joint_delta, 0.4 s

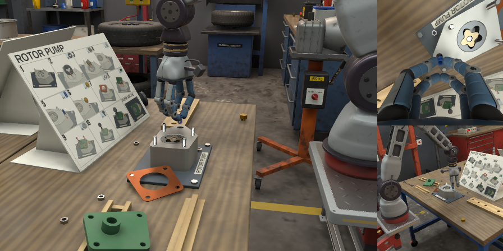R joints 7 19 121 0 39 -67, 751 -58 99, 1 0 -100, 50 86 0, 7, tips 18 -11 146, 18 12 146, -18 6 144, -18 -6 144. Torso joints 344. Base. Camera 554 849 405, 16 -92 -34, -98 -18 1

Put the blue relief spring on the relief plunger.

R500507503498491501493t500509496i500486494m500493497r500507497 B500500500
